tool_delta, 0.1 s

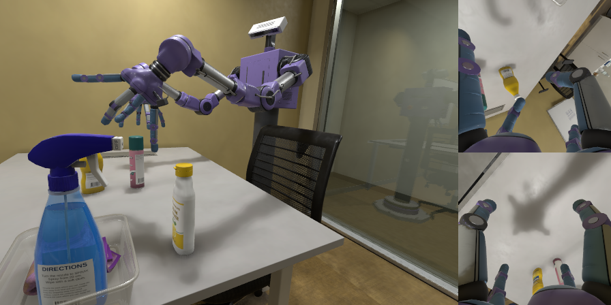R -461 119 1209, 0 100 0, 58 0 -82, 195, tips 0 -110 179, 109 0 179, 0 109 179, -109 0 179. L -338 53 660, -67 73 -8, 11 -1 -99, 70, tips 0 45 179, 144 0 159, 0 -45 178, -144 0 159. Camera 353, 1 20 98, 100 -6 0

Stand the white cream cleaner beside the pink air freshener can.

R500500500500500500500 L530530475491506486501t500500500i502500498m500500500r497500497
